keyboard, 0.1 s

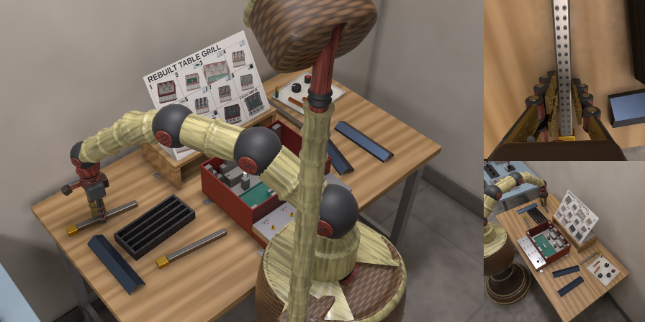R -468 1479 1247, 0 100 0, 52 0 -86, 19. Base. Camera 1503, 0 70 71, 100 0 0

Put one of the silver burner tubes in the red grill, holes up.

> r9 s1 x10
